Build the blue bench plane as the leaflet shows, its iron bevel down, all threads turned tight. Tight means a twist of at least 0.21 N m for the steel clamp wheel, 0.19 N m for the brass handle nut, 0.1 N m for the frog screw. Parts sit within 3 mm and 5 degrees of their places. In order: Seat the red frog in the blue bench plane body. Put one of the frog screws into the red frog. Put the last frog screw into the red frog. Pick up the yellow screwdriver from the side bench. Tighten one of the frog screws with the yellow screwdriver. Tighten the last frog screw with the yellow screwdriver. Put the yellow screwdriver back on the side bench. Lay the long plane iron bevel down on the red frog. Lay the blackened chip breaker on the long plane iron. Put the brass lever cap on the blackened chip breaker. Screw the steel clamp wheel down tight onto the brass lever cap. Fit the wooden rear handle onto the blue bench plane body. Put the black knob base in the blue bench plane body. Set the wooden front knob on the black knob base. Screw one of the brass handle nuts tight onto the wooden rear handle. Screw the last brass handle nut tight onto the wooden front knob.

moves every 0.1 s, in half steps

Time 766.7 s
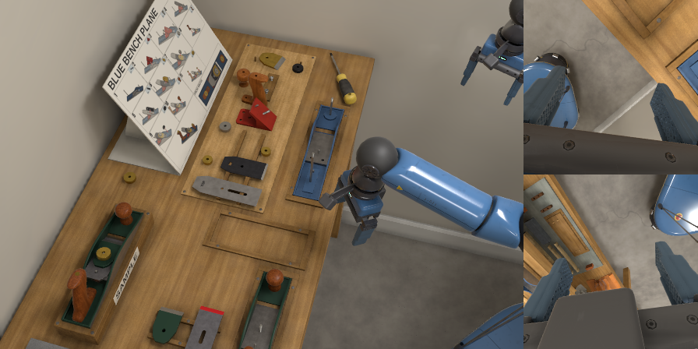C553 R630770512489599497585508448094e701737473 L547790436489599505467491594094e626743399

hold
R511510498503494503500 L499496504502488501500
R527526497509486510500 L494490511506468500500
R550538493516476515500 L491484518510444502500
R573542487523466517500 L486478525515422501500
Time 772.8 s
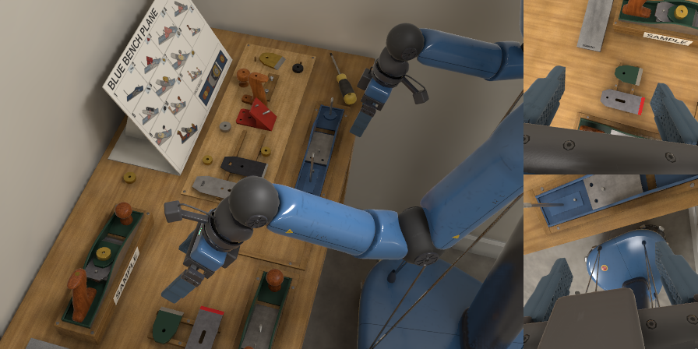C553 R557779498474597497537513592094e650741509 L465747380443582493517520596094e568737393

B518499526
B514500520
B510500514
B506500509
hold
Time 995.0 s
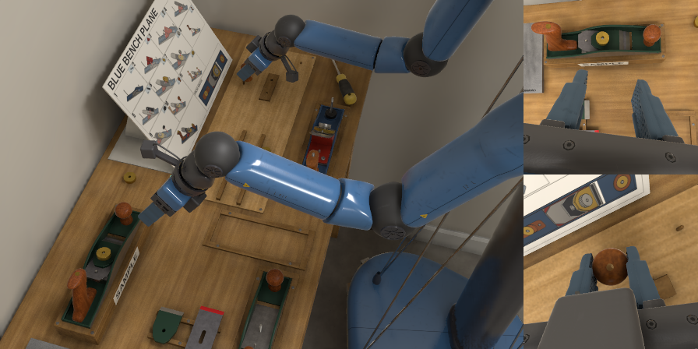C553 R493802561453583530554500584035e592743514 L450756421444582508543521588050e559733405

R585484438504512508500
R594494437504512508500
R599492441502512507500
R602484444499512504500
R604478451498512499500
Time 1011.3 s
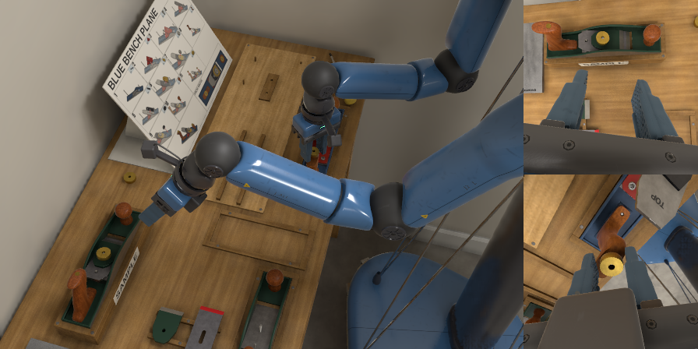C553 R531789481500600500579500561032e606746504 L450756420443582508543521588050e559733405

R500500500500388500500
R500500500500390500500
R500498500500390500500
R500498500500388500500
R500500500500388500500
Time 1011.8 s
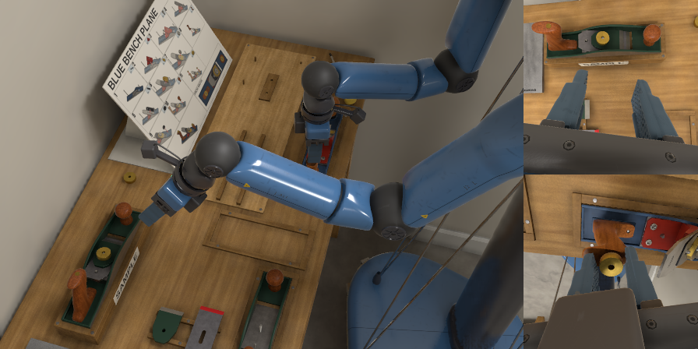C553 R531789481500600500486500599032e606746504 L450756420443582508543521588050e559733405

R502500501500388500500
R502500501500390500500
R500500500500390500500
R500500500500388500500
R500498500500388500500
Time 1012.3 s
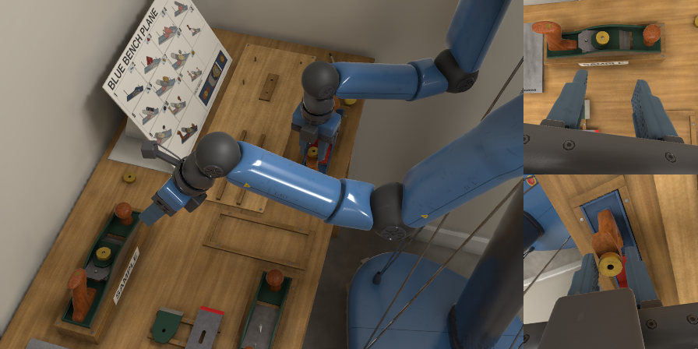C553 R531789481500600500407500536032e606746504 L450756420443582508543521588050e559733405

R500498500500388500500
R500500500499390502500
R500500500500390500500
R502500501500388500500
R501500498500388500500
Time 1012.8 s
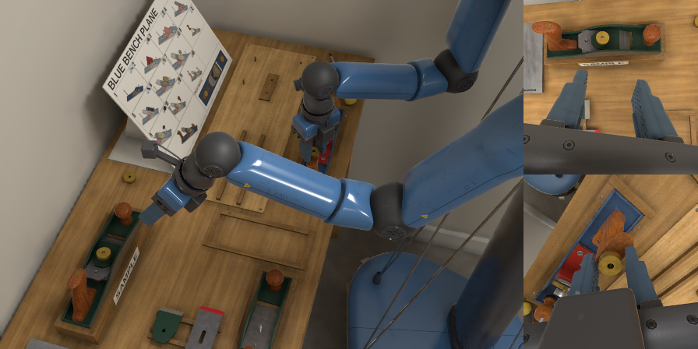C553 R531789481500600500423500437032e606746504 L450756420443582508543521588050e559733405

R500500500500388500500
R500498500500414500489
R500498500500460500500
hold
hold
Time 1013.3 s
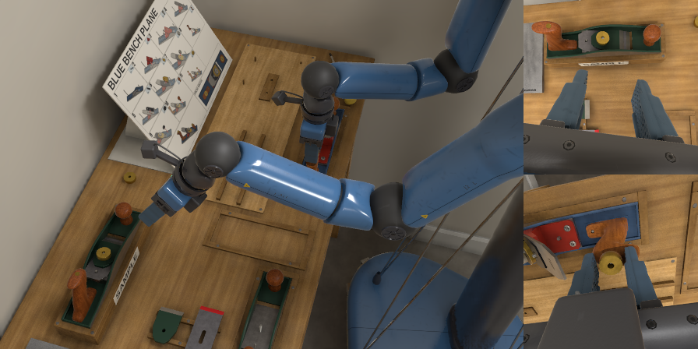C553 R531789481500600500473500404025e606746504 L450756420443582508543521588050e559733405

hold
hold
R502500501500526500500
R502500501500570500500
R502500501500600500500
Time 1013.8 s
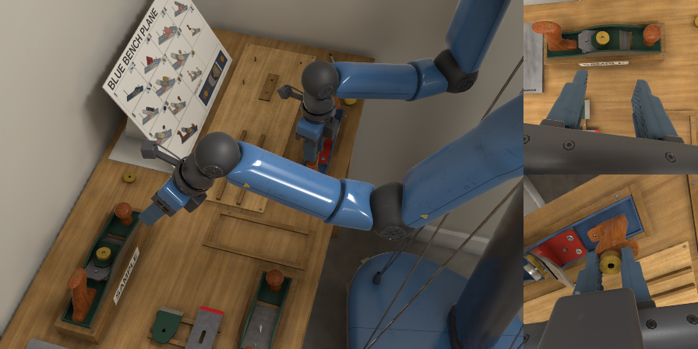C553 R531789481500600500441500419024e606746504 L450756420443582508543521588050e559733405

R501500498500610500500
R501500498500610500500
R501500498500610500500
R501500498500612500500
R501500498500612500500
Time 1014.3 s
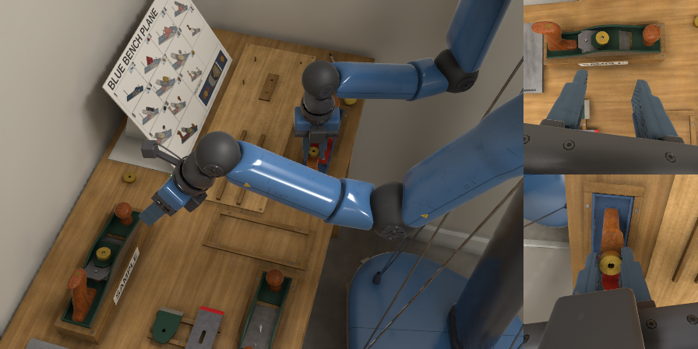C553 R531789481500600500401500511024e606746504 L450756421443582508543521588050e559733405

R501500498500612500500
R498500499500612500500
R498500499500610500500
R498500499500612500500
R498500499500612500500
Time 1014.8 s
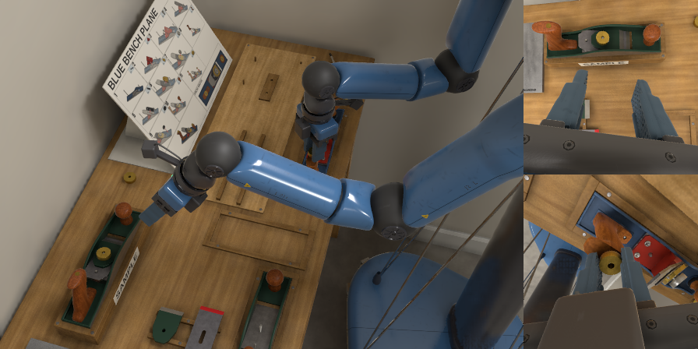C553 R531789481500600500461500592024e606746504 L451756420443582508543521588050e559733405

R498500499500610500500
R498500499499612502500
R498500499499612502500
R497500501500612500500
R497500501500612500500
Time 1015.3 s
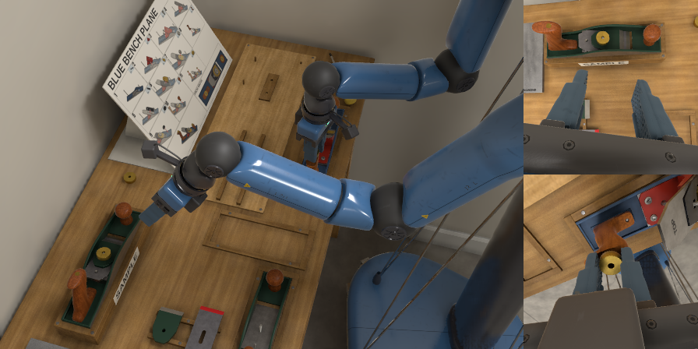C553 R531789481500600500552500585024e606746504 L451756420443582508543521588050e559733405

R497500501500612500500
R497500501500610500500
R499500502500610500500
R499500502500612500500
R499500502500612500500
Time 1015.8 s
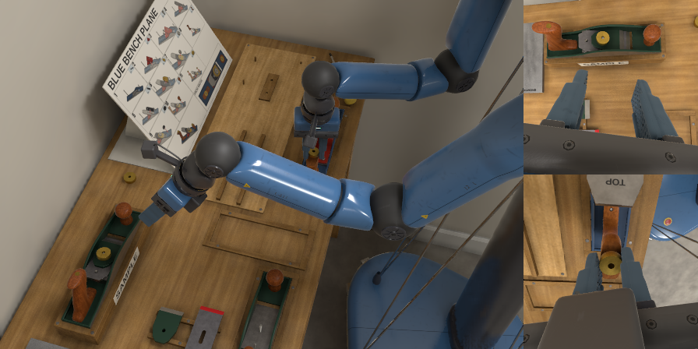C553 R531789481500600499599500486024e606746504 L450756420443582508543521588050e559733405

R499500502502612501500
R499500502500612500500
R499500502500612500500
R499500502500586500500
R500500500500540500500
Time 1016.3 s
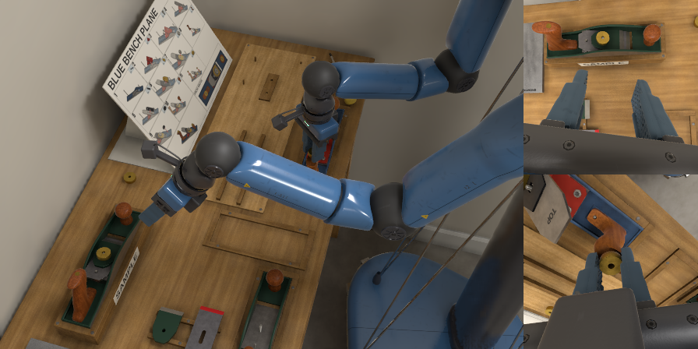C553 R531789481500600499550500413024e606746504 L450756420443582508543521588050e559733405

hold
hold
R502500501500500500510
R502500501500500500508
hold
hold
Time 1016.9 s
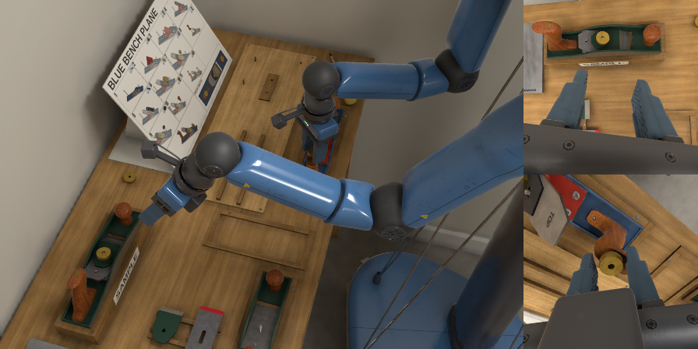C553 R531789481500600499549500413034e606746504 L450756420443582508543521588050e559733405

R500500500500492500500
R500500500500454500500
R500500500500412500500
R500498500502392501500
R500498500502390501500
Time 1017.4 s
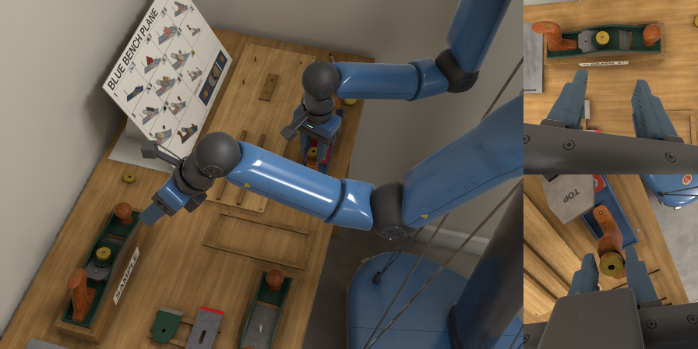C553 R531789481500600500587500451032e606746504 L450756420443582508543521588050e559733405

R500500500500388500500
R500500500500388500500
R500500500500390500500
R500500500500388500500
R500500500500388500500
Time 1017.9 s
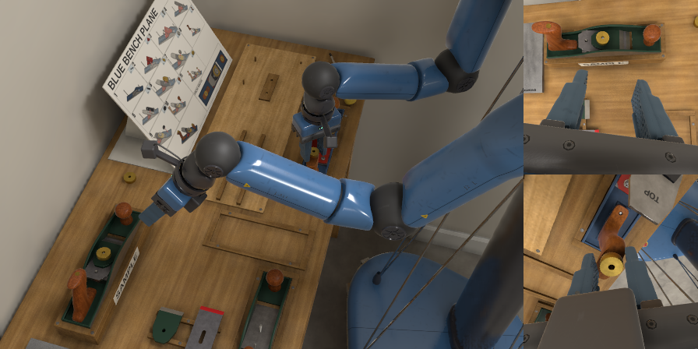C553 R531789481500600500585500552032e606746504 L450756420443582508543521588050e559733405

R500498500500388500500
R500498500500390500500
R500500500500390500500
R502500501500390500500
R502500501500388500500
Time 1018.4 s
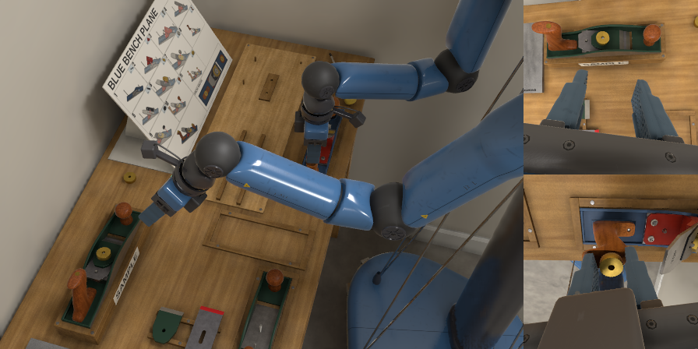C553 R531789481500600500497500600032e606746504 L450756420443582508543521588050e559733405

R500500500500388500500
R500500500500388500500
R500498500500390500500
R500498500500390500500
R500498500499388502500
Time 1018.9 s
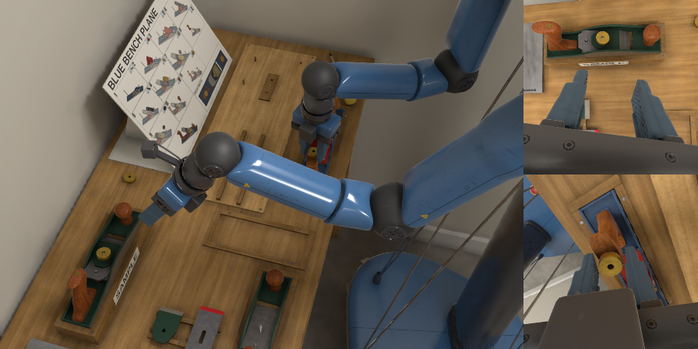C553 R531789481500600500411501546032e606746504 L450756420443582508543521588050e559733405

R500500500499388502500
R500500500502388501500
R500500500502388501500
R501500498500390500500
R502500501500390500500
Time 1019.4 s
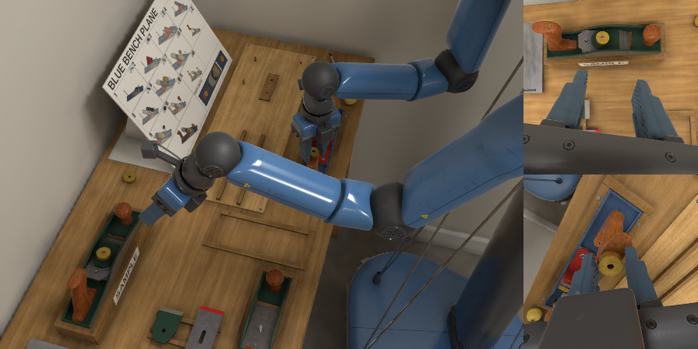C553 R531789481500600500416500445032e606746504 L450756420443582508543521588050e559733405

R502498501500388500500
R500498500500396500489
R500500500500436500500
R500500500500478500500
hold
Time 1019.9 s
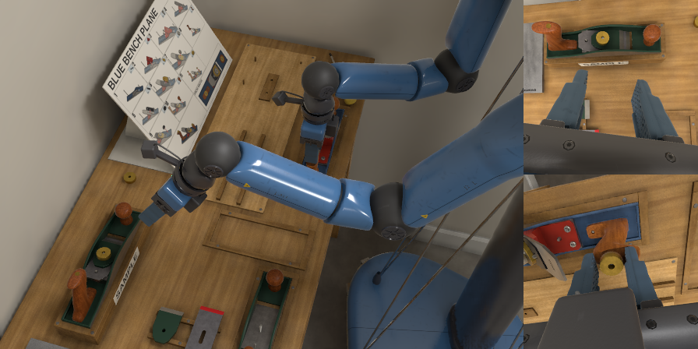C553 R531789481500600500472500404026e606746504 L450756420443582508543521588050e559733405

hold
hold
R500500500500508500500
R500500500500546500500
R500500500500588500500
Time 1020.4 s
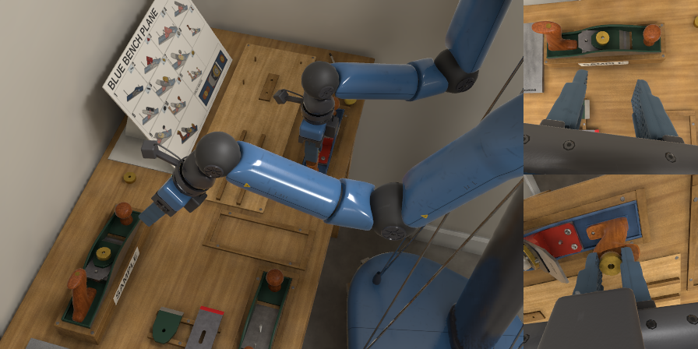C553 R531789481500600500458500409024e606746504 L450756420443582508543521588050e559733405

R500500500500608500500
R500500500500612500500
R500500500500612500500
R500500500500612500500
R500500500500612500500
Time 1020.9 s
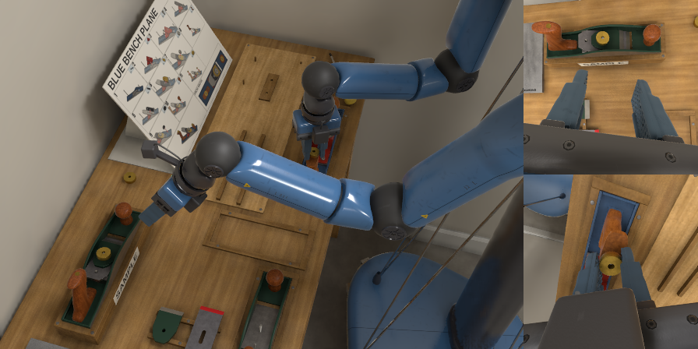C553 R531789481500600500400500490024e606746504 L450756420443582508543521588050e559733405

R500500500500612500500
R500500500500610500500
R500500500500610500500
R498500499500612500500
R498500499500612500500
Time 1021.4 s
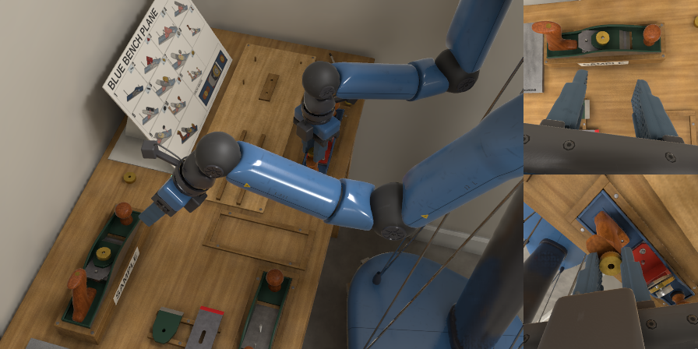C553 R531789481500600500443500582024e606746504 L450756420443582508543521588050e559733405

R498500499500612500500
R498500499500612500500
R498500499500610500500
R498500499500610500500
R500500500500612500500
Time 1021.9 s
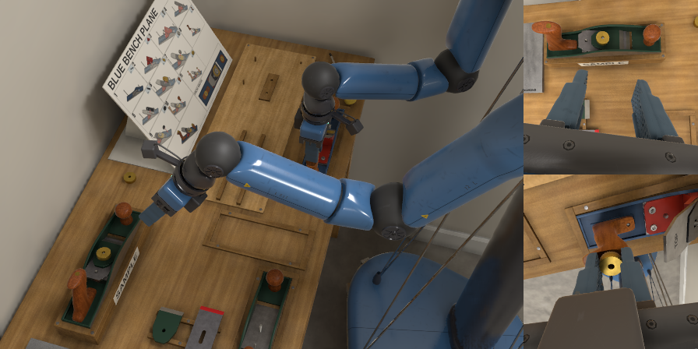C553 R531789481500600500543500590024e606746504 L450756420443582508543521588050e559733405

R500500500500612500500
R500500500500612500500
R500500500500612500500
R500500500500612500500
R500500500500612500500
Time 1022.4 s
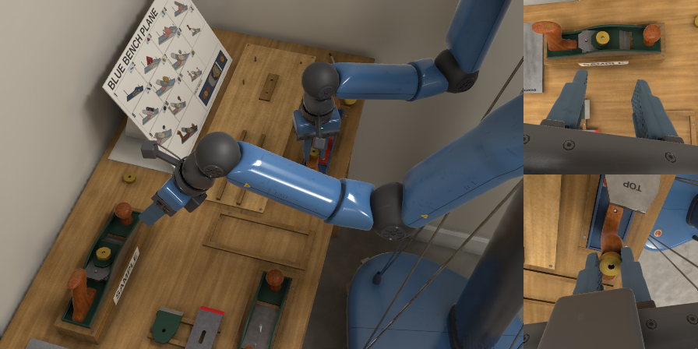C553 R531789481500600500600500507024e606746504 L450756420443582508543521588050e559733405

R500500500500610500500
R500500500500610500500
R500500500500612500500
R500500500500604500500
R500500500500564500500
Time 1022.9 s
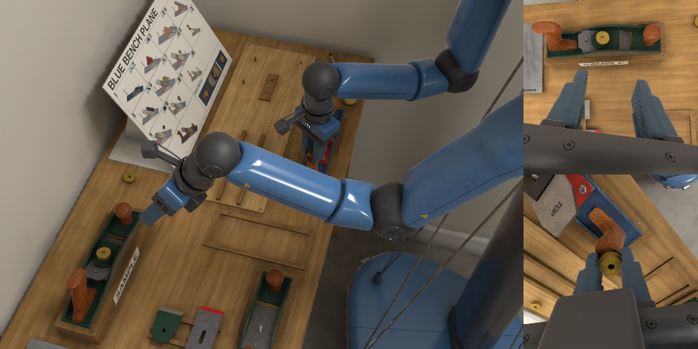C553 R531789481500600500557500418024e606746504 L450756420443582508543521588050e559733405

R500500500500522500500
hold
hold
R500500500500500500508
hold
hold
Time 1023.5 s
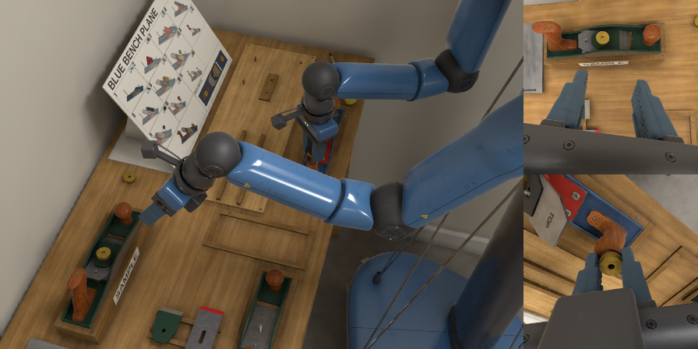C553 R531789481500600500548500412031e606746504 L450756420443582508543521588050e559733405

hold
hold
hold
R500498500500474500500
R500498500500430500500
R500500500500400500500
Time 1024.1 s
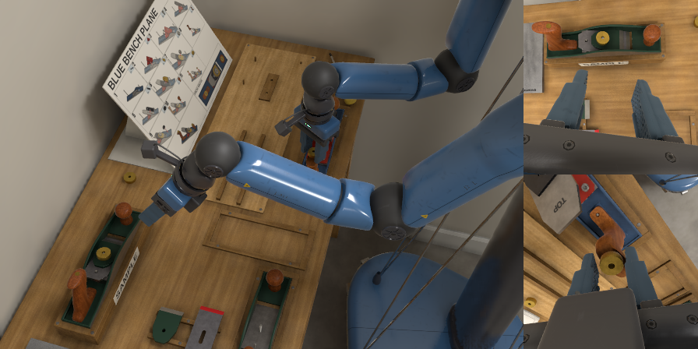C553 R531789481500600500575500434032e606746504 L450756420443582508543521588050e559733405

R500500500500390500500
R500500500500388500500
R502500501500388500500
R502500501500388500500
R500498500500390500500
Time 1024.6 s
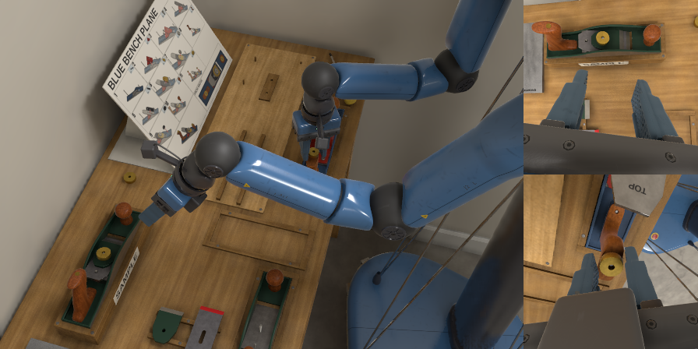C553 R531789481500600500594500533032e606746504 L450756420443582508543521588050e559733405

R500498500499390502500
R500500500499388502500
R500500500500388500500
R500500500501388498500
R500500500500390500500
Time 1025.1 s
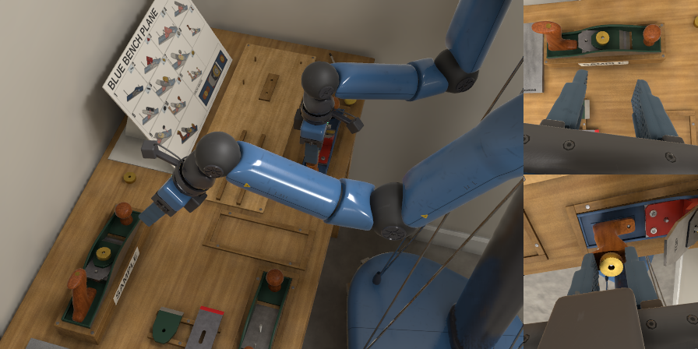C553 R531789481500600500517500599032e606746504 L450756420443582508543521588050e559733405

R500500500500390500500
R502498501500388500500
R502498501500388500500
R500500500500388500500
R500500500499390502500
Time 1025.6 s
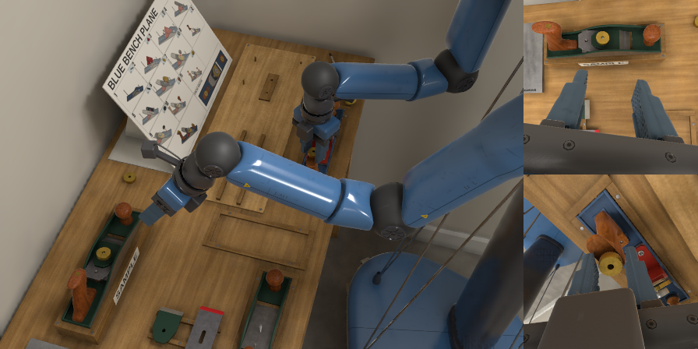C553 R531789481500600500423500563032e606746504 L450756420443582508543521588050e559733405

R500500500499390502500
R500500500500388500500
R500500500502388501500
R500498500500390500500
R501498498500388500500
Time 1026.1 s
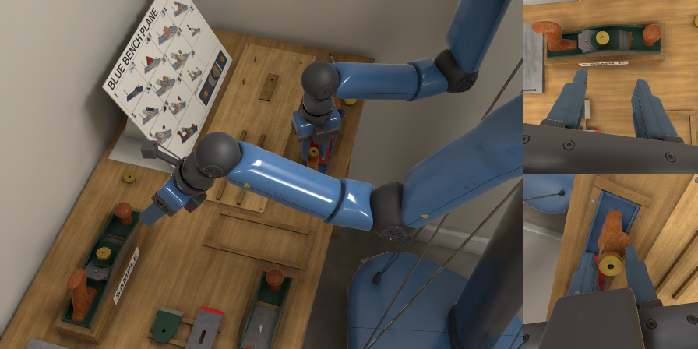C553 R531789481500600500407500464032e606746504 L450756420443582508543521588050e559733405

R500500500499388502500
R502500501499388502500
R502500501500390500500
R500500500500414500489
R500500500500458500500
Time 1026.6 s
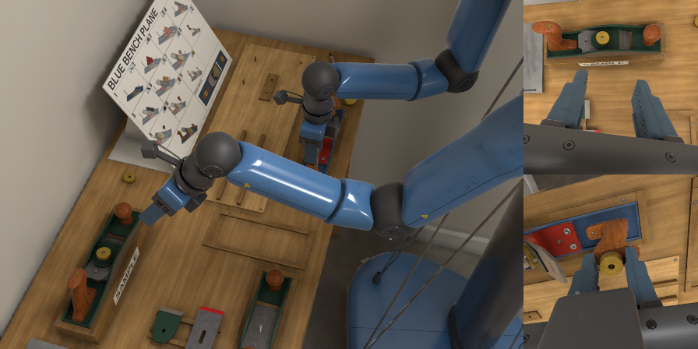C553 R531789481500600499472499404032e606746504 L450756420443582508543521588050e559733405

R500498500
hold
hold
hold
R500500500500526500500
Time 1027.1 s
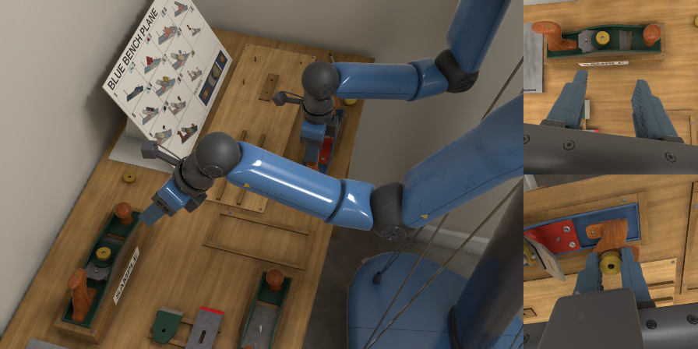C553 R531789481500600499470500405024e606746504 L450756420443582508543521588050e559733405

R500500500500570500500
R500500500500600500500
R500500500500610500500
R500500500500612500500
R500500500500612500500
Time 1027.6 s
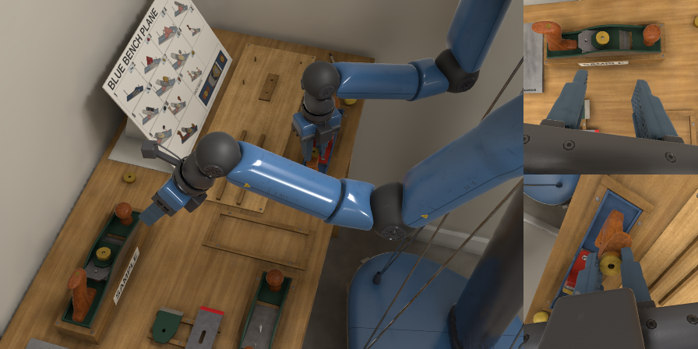C553 R531789481500600500405500469024e606746504 L450756421443582508543521588050e559733405

R500500500501612498500
R500500500501612498500
R500500500500612500500
R498500499500610500500
R498500499500610500500
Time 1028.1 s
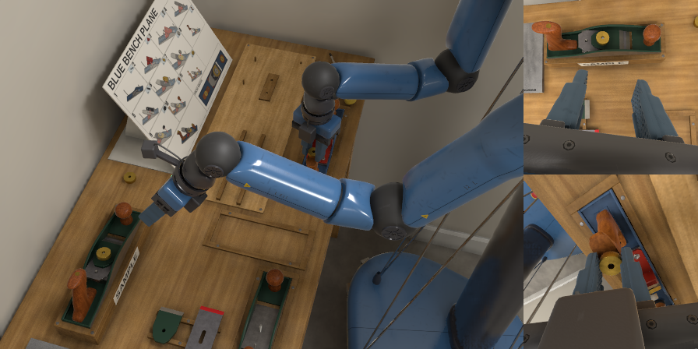C553 R531789481500600500426500568024e606746504 L450756420443582508543521588050e559733405

R498500499500612500500
R498500499500612500500
R498500499500612500500
R498500499500612500500
R500500500500610500500
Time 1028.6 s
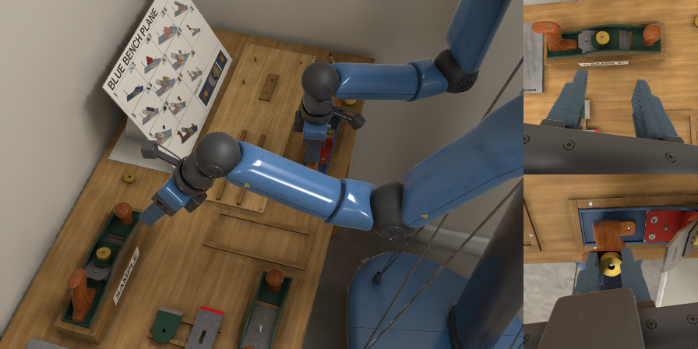C553 R531789481500600500523500597023e606746504 L450756420443582508543521588050e559733405

R500500500500610500500
R500500500500612500500
R500500500500612500500
R501500498500612500500
R501500498500612500500
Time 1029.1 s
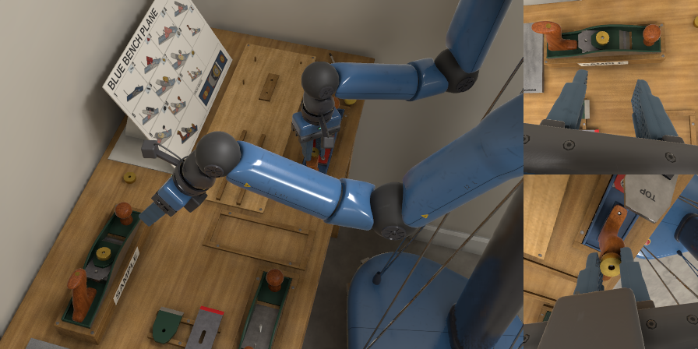C553 R531789481500600500596500527023e606746504 L450756421443582508543521588050e559733405

R501500498500610500500
R501500498500610500500
R499500497500612500500
R498500499500612500500
R498500499500610500500
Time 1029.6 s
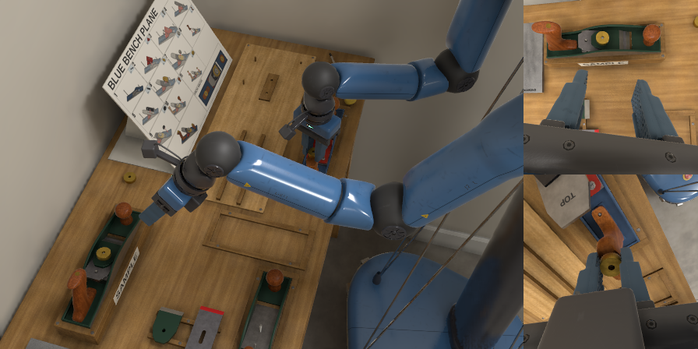C553 R531789481500600500571500430023e606746504 L451756421443582508543521588050e559733405

R498500499500586500500
R498500499500542500500
hold
hold
R498500499500500500509
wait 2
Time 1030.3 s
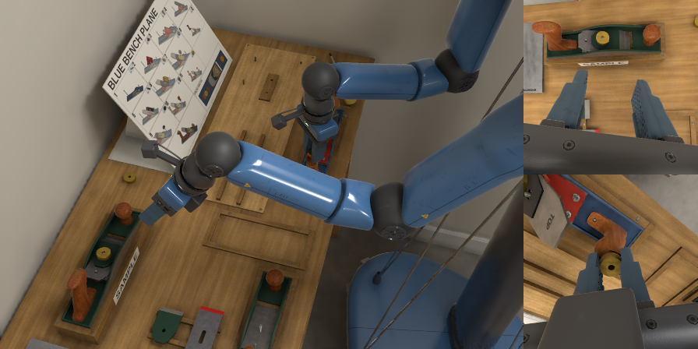C553 R531789481501600500548500412023e606746504 L450756421443582508543521588050e559733405

hold
hold
hold
R500498500500492500500
R502498501499452502500
